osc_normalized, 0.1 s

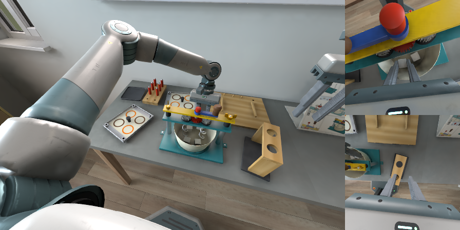R 530 -271 282, 0 0 -100, 0 -100 0, 42. L 564 36 71, -30 -6 -95, 5 100 -8, 29. Base. Head 20 46. Camera 132 27 563, 65 24 -72, 34 -94 0

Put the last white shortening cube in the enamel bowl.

[0.000, 0.000, 0.000, 0.000, 0.000, 0.000, 0.34, -0.003, -0.004, -0.032, 0.000, 0.000, 0.000, 0.57, 0.000, 0.000, 0.000, 0.000, 0.000]
